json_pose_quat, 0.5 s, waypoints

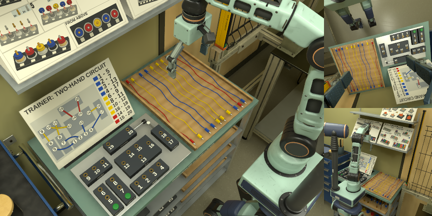R 413 128 503, 0 0 -100, 0 100 0, 138. Base. Camera -25 697 1208, 42 -44 -80, -71 -71 1
{"arm": {"position": [0.413, 0.128, 0.503], "rotation": [0.000, 0.000, 1.000, 0.000], "gripper": 0.138}, "base": [0.000, 0.000, 0.000]}

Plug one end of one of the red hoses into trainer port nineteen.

{"arm": {"position": [0.461, 0.112, 0.446], "rotation": [0.028, -0.001, 1.000, 0.000], "gripper": 0.106}}
